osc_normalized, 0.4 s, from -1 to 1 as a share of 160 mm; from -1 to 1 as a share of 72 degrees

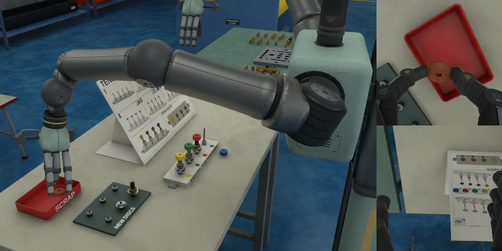R 528 -400 304, 0 0 -100, 0 100 0, 126, tips 0 -75 145, 23 74 147, 0 74 147, -23 74 147. L 719 294 90, 12 21 -97, 76 -64 -4, 25, tips 0 22 145, 23 -86 141, 0 -21 147, -23 -87 141. Base. Camera 89 1028 701, 27 -84 -46, -95 -30 -1

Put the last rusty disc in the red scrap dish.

[0.000, 0.002, 0.001, 0.000, 0.000, 0.000, -1.00, 0.000, 0.000, 0.000, 0.000, 0.000, 0.000, 0.000, 0.000, 0.000, 0.000, 0.000, 0.000, 0.128, 0.148, -0.114, 0.010, -0.004, -0.045, 0.83, 0.000, 0.000, 0.000, 0.000, 0.000, 0.000, 0.000, 0.000, 0.000, 0.000, 0.000, 0.000, 0.000, 0.000, 0.000]
